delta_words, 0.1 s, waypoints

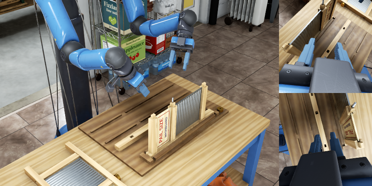R 6 788 1174, 42 84 34, 63 0 -78, 24. L 154 773 1336, -23 67 -71, -95 0 31, 50. Base. Camera 1055, -1 56 83, 100 1 0

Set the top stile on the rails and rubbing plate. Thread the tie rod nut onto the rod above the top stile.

R right 3 away 1 tipaway 0 L right 4 down 2 away 1 tipaway 0 B510529463
